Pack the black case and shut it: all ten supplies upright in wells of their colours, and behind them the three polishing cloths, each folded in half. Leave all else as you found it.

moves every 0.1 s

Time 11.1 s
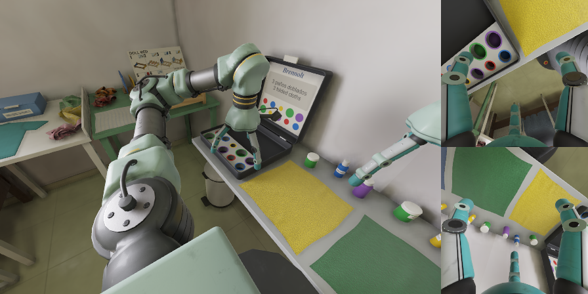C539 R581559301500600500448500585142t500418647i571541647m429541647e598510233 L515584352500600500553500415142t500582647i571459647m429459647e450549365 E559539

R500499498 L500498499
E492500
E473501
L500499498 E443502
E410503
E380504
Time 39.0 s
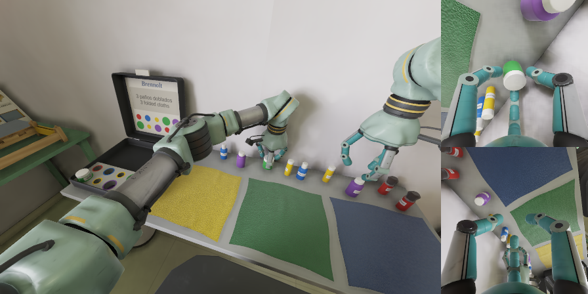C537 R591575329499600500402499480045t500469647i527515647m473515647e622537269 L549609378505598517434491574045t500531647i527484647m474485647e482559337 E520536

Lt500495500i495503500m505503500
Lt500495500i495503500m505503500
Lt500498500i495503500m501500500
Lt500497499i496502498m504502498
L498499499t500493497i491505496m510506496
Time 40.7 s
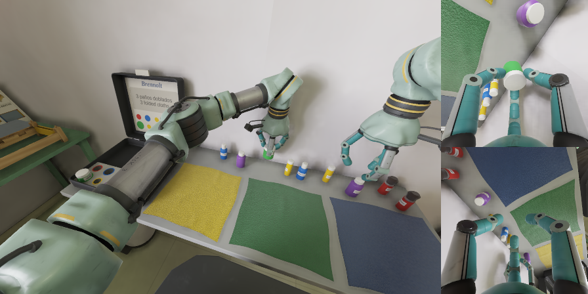C537 R591575329499600500402499480045t500469647i527515647m473515647e621537269 L545592375505598517434491574035t500526646i522487647m478488647e479549337 E520536

L449479489
L441489489
L438496489t500491497i489506495m511506495
L437498489t500490496i487507494m513507494
L437499489t500489496i486508494m514508494
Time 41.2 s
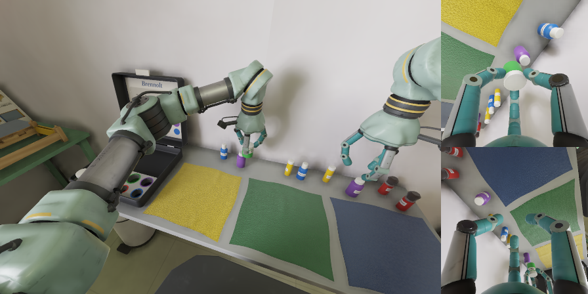C537 R591575329499600500402499480045t500469647i527515647m473515647e622537269 L523589372506598517434491574035t500526646i522487646m478488646e456547342 E520536

L437499488
L437499488499500500500
L437499488
L437500489
L437500489
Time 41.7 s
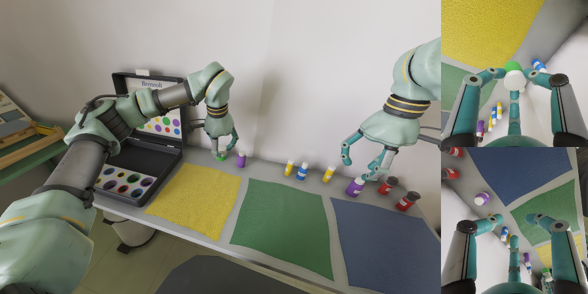C537 R591575329499600500402499480045t500469647i527515647m473515647e622537269 L499589368506598517433492574035t500526646i522487646m478488646e432548340 E520536

L437500489
L438499489
L438499488
L438499488
L438499488
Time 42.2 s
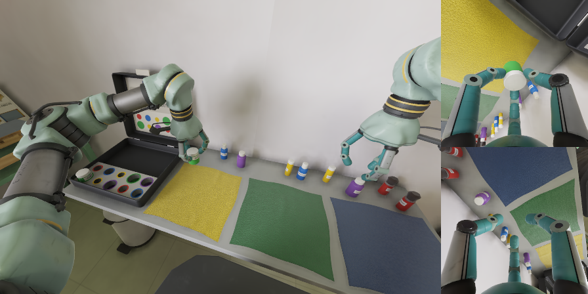C537 R591575329499600500402499480045t500469647i527515647m473515647e622537270 L474589364506598517433492574035t500526646i522487646m478488646e409550332 E520536

L438499489
L438499489
L438499489
L438499489
L439499488
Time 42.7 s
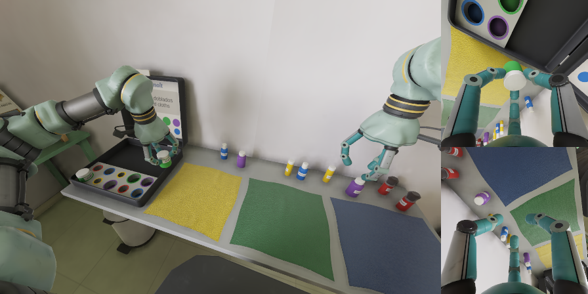C537 R591575329500600500402500480045t500469647i527515647m473515647e622537270 L450590360506598516434492574035t500526646i522487646m478488646e390551319 E520536

L439499488
L439500488
L441505489
L446511490
L460520492
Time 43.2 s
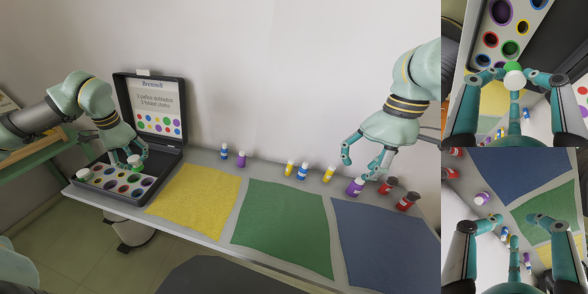C537 R591575330500600500402500480045t500469647i527515647m473515647e622537270 L428592357506598516434492574035t500526646i522487646m478488646e375553303 E520536

L475526494
L488525496
L496519497
L499511498
hold
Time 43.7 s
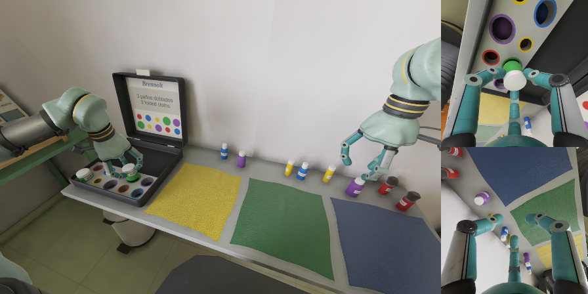C537 R591575330500600500402500480045t500469647i527515647m473515647e622537270 L423600356506598516434492574035t500526646i522487646m478488646e372556296 E520536

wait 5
L502498499
hold
hold
L502497499
hold
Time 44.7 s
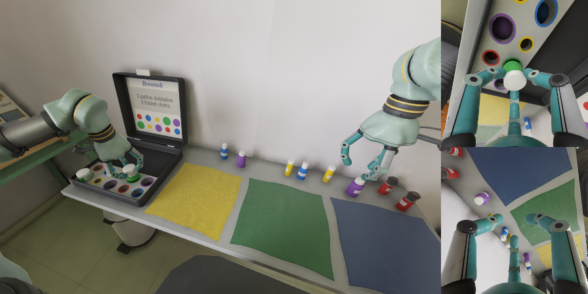C537 R591575330500600500402500480045t500469647i527515647m473515647e622537270 L423601356506599516434492574035t500526646i522487646m478488646e372556296 E520536

hold
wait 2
L500499499
L500500500
L500502500
L501503500
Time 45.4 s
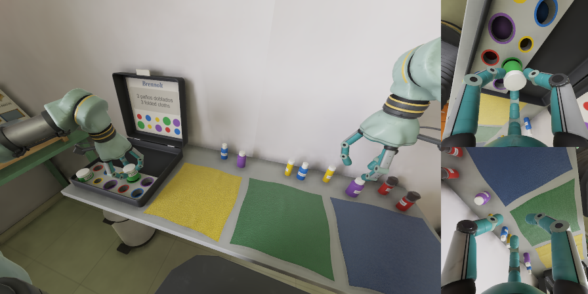C537 R591575330500600500402500480045t500469647i527515647m473515647e622537270 L423601356506599516434492574035t500526646i522487646m478488646e372556297 E520536

L501505500
L501506499
L501507499
L500508498
L500508499
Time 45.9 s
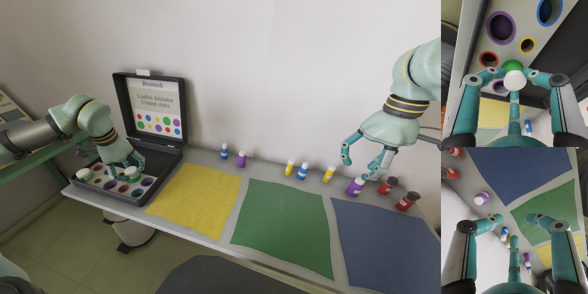C537 R591575330500600500402500480045t500469647i527515647m473515647e622537270 L423604356506599516434492574035t500526646i522487646m478488646e372556297 E520536

L500508499
L501507499
L501506499
L501504498
hold
